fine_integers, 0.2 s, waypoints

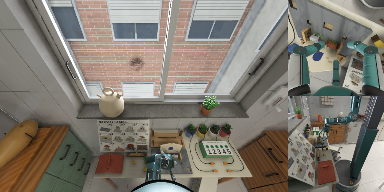R 403 3 116, 34 3 -94, -26 96 -7, 69, tips 0 -43 152, 37 22 152, -37 21 152. Base. Head 25 43. Camera 105 35 999, 66 31 -68, 42 -91 0
40262,262,11639,-3787,27645,-311,6926,0,-4284,15229,3734,2156,15198,-3709,2142,15219,0,0,0,4385,7513

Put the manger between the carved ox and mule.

37587,2748,12448,-6092,27347,-662,7023,0,-4241,15226,3747,2132,15191,-3772,2206,15207,-2,0,0,4378,7514
